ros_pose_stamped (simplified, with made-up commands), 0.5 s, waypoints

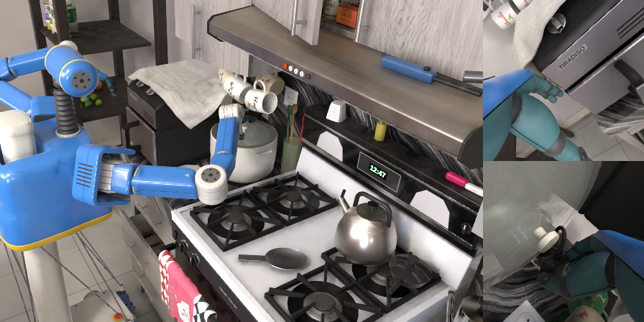R 725 -153 216, 98 -1 -19, -5 96 -28, 30, tips 37 38 123, 22 83 126, 4 83 125. L 307 321 217, 0 0 -100, -100 0 0, 96, tips 15 12 123, 21 -106 124, 4 -106 125. Base. Camera -397 -1432 1000, 56 66 -51, 78 -62 4
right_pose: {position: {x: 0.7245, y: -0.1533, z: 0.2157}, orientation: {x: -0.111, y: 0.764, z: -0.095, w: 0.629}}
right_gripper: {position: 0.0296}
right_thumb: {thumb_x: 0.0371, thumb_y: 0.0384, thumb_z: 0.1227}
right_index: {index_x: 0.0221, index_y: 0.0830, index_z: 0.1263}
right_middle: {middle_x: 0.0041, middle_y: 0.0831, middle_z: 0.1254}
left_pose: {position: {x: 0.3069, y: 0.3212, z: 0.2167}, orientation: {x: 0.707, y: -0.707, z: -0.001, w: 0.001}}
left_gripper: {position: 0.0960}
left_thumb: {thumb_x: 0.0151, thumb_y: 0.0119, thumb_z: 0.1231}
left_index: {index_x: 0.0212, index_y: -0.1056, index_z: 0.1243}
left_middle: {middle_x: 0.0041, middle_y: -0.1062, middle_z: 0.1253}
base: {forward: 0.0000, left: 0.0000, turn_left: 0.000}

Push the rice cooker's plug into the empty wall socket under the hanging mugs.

right_pose: {position: {x: 0.6973, y: -0.1575, z: 0.2405}, orientation: {x: -0.134, y: 0.777, z: -0.092, w: 0.608}}
right_gripper: {position: 0.0150}
right_thumb: {thumb_x: 0.0322, thumb_y: 0.0436, thumb_z: 0.1217}
right_index: {index_x: 0.0222, index_y: 0.0772, index_z: 0.1266}
right_middle: {middle_x: 0.0041, middle_y: 0.0825, middle_z: 0.1253}
left_pose: {position: {x: 0.3065, y: 0.3211, z: 0.2169}, orientation: {x: 0.707, y: -0.707, z: -0.001, w: 0.000}}
base: {forward: 0.0000, left: 0.0002, turn_left: 0.000}
